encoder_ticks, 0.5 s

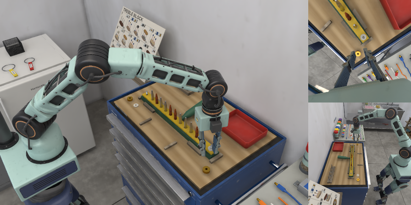R joints 53 42 24 77 -17 64 -94, 488 -365 101, 1 0 -100, 91 -40 1, 33. Torso joints 438. Base. Camera -55 -866 905, 43 65 -63, 81 -58 -6
2653,2524,2319,2924,1852,2781,983,33,438,0,0,2048

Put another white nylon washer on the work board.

2556,2567,2262,2881,1877,2769,1239,33,438,0,0,2048
